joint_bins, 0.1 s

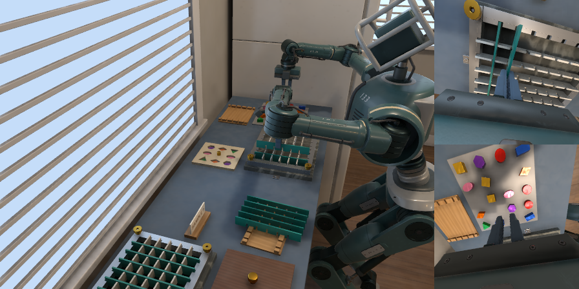R joints 94 70 -82 102 -86 101 -57, 432 -369 140, 0 0 -100, -100 0 0, 14. L joints 100 19 -99 105 98 -82 85, 390 15 80, -1 0 -100, 1 -100 0, 3. Torso joints 284. Base. Camera 212 1241 799, 28 -81 -51, -95 -32 -1

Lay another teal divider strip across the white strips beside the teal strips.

128 128 128 128 128 128 128 33 127 128 128 128 127 128 128 0 128 128 128 128
